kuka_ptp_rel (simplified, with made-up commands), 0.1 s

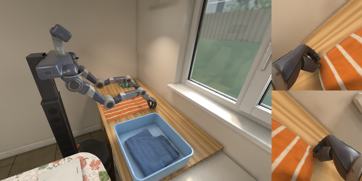R joints -4 48 3 43 -5 -52 2, 709 -178 816, 3 -3 -100, 100 0 3, 0, tips 14 37 125, 21 51 126, 4 52 126, -13 50 122, -28 55 109. L joints -5 49 -8 41 -4 -53 13, 709 129 815, 2 3 -100, -100 0 -2, 5, tips 15 -35 124, 21 -56 125, 4 -54 126, -13 -50 122, -28 -55 109. Torso joints 593. Base. Camera 139 -1055 1542, 37 81 -46, 91 -41 0

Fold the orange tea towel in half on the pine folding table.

R: PTP_REL {A1 0.02, A2 -0.06, A3 0.01, A4 0.06, A5 0.02, A6 0.00, A7 -0.03}
R: SET_thumb({thumb_x 0.9, thumb_y 1.5, thumb_z -2.2})
R: SET_middle({middle_x -0.1, middle_y 3.2, middle_z -0.8})
R: SET_little({little_x -0.4, little_y -3.6, little_z 0.0})
L: PTP_REL {A1 0.05, A2 -0.24, A3 0.00, A4 0.46, A5 0.01, A6 -0.22, A7 -0.05}
L: GRIP(0.0)
L: SET_thumb({thumb_x 0.1, thumb_y -1.6, thumb_z 0.2})
L: SET_index({index_x 0.0, index_y 1.4, index_z 0.0})
L: SET_middle({middle_x 0.0, middle_y 1.0, middle_z -0.8})
L: SET_little({little_x 0.9, little_y 1.7, little_z 0.0})
